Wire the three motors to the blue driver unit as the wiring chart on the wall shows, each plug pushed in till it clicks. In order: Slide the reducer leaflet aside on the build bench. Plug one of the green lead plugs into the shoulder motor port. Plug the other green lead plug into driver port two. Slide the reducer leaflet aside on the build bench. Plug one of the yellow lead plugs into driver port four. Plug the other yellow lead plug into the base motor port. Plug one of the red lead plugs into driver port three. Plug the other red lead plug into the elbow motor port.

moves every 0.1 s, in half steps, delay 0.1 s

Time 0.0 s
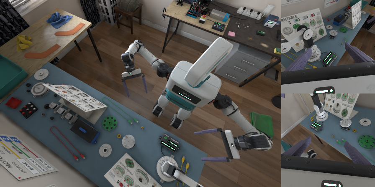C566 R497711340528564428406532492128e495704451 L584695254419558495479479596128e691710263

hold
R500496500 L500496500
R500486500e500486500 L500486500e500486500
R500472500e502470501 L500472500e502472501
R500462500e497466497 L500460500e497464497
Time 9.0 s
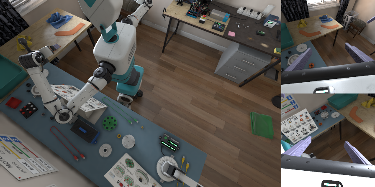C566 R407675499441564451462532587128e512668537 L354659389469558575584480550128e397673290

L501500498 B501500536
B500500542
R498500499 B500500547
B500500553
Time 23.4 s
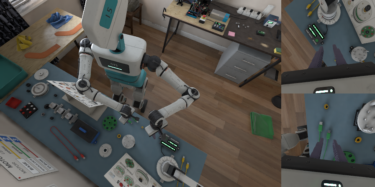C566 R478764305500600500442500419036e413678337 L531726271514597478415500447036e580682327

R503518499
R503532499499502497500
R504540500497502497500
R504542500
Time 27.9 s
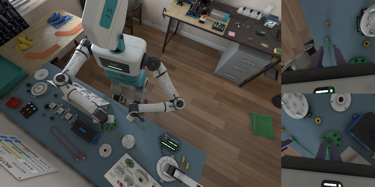C566 R442749292501600497400501502015e385669340 L491763308500600500441500419036e565704321

R478498492502510501500 L497502501
R489500494500506500500
R499500497
hold
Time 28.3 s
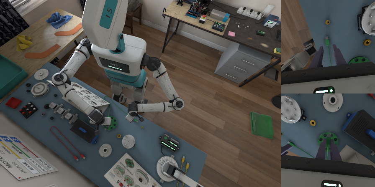C566 R438749290500600497400500509015e382669341 L490764309500600500441500419036e564705321

L500500500500498500500
hold
hold
L502508501500502500497
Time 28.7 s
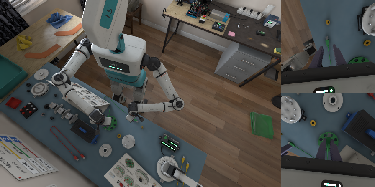C566 R438748290500600497400500509015e382669341 L490764309500600500442500419036e564705321

L504518500
L504532500
L504542500
L504542500499502502500
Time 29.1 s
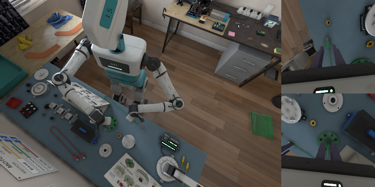C566 R438748290500600497400500509015e382669341 L491769309500600500441500419033e564706322

L503536499
L500526500
L500518500500500500500
L500510500
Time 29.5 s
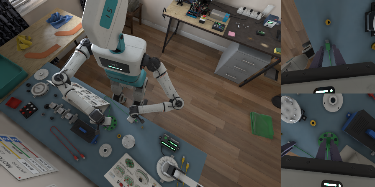C566 R438748290500600497400500509015e382669341 L491776309500600500440500420033e565708324

hold
hold
L500500500500500500467
hold
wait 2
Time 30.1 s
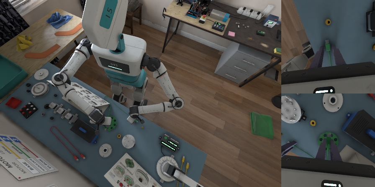C566 R438748290500600497400500509015e382669341 L491777309500600500440500420033e565709324

hold
hold
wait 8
L501494498
L501484496
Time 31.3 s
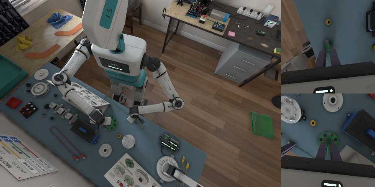C566 R438748290500600497400500509015e382669341 L491777309500600500440500420015e565709324

R500492494500502500500 L501468492
R501482485500506500500 L502452488
R504464472500510500500 L507434481499504497500
R501450462500516500500 L510422474498508495500e496464477
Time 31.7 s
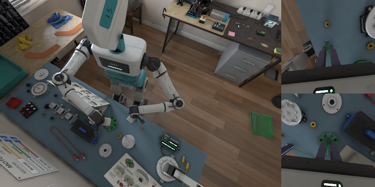C566 R438746288500600497401500512015e383668341 L492769307500600500440500420015e565707323

R489442462500522500500 L512414468495510492500e493458472
R471440468500526500500 L516412463493512491500e494446470
R452448486500526500500 L520412458493512491500e498432471
R434464505498528499500 L524414453493512491500e505416476
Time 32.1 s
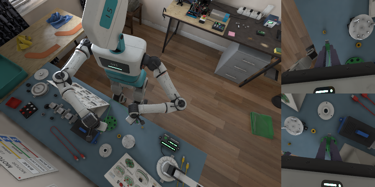C566 R434733281500600497404500529015e387663340 L495750299505600495434499425015e564697318

R424488527500526500500 L528416448493514491500e508412484
R418506542502524501500 L530420447491514490500e505426491
R420520549502518501500 L529430451493512491500e508436496
R421526552502512501500 L527444457494510493500e506452500
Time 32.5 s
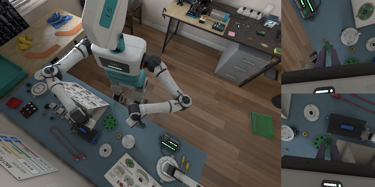C566 R417731287499600497411501546015e373660346 L501732288511599488426500432015e565679314

R418526553502508501500 L520462469495506496500e506474502
R414522553 L511478483497504497500
R411520555 L503492493
R410516554 L496500499500502500500
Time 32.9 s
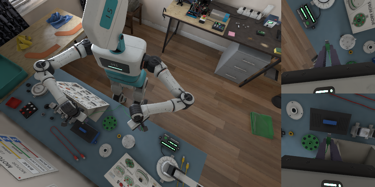C566 R399737299499600497414501550015e356662358 L505724282513598485423500436015e566672314

R409514556e441500572 L490506505499504502500
R409514556 L481510510501508503500
R410512554 L471514515506512502500
R411514555 L464518516507516503500
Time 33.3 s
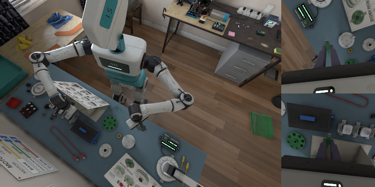C566 R379740311499600497413501550015e342663375 L502726284511598485421500439015e566673314

R416516554 L461520518507516505500
R418518555 L461520520507516505500
R422520554 L460520521509518505500
R429526553 L460520521509518505500
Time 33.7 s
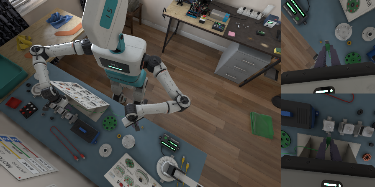C566 R361743324499600497413501550015e334666392 L493730288507599490414501450015e561675311

R438536547 L461520520507518505500
R451544539 L461520520507518505500
R465552530 L458518521507516505500
R480558520e499510515 L461518520507516505500
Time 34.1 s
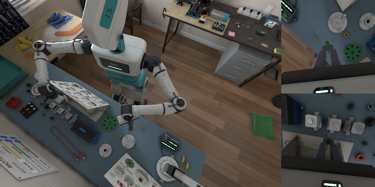C566 R349752333499600497414500550015e331670406 L484734292503600495407501462015e557677309

R489562511e500508500 L466518517507516505500
R495560507 L471516515507514505500
R499554504 L477512511506510502500
R501546503 L486506508
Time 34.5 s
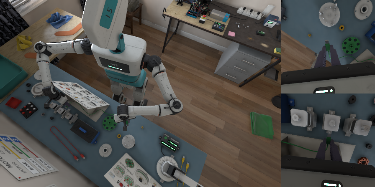C566 R346765336499600498413500550015e331673407 L477738296500600500404500473015e552680307

R502536501 L494502504500502500500
R500524500
R500514500
hold
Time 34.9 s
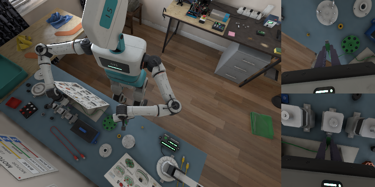C566 R347772336499600498414500550015e331675405 L476739297500600500403500474015e550680306

hold
R500500500
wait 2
R499498497
R498498495
R496498492501498498500
R495498492
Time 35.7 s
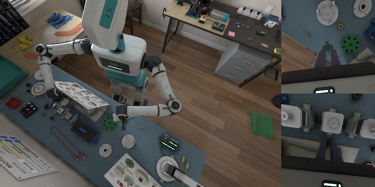C566 R346773336499600497413500550015e331675404 L476739297500600500403500474015e550680306

R495500492500500500500
R495500490
R495500490
R495500492
